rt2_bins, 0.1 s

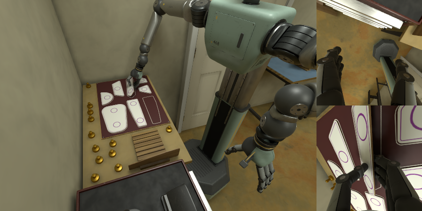R 367 -578 886, 39 -17 -91, -83 37 -42, 1, tips 0 -11 144, 23 7 147, 0 7 147, -23 7 147. L 379 381 1116, -1 0 -100, 0 -100 0, 126, tips 0 76 145, 23 -74 147, 0 -74 147, -23 -74 147. Base. Camera 807 451 1676, -42 -61 -67, -83 55 2

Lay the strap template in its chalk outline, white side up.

0 127 128 127 128 128 128 252 128 128 128 128 128 128 128 128 128 128 129 128 128 128 128 128 128 128 0 128 128 128 128 128 128 128 128 128 128 128 128 128 128 128
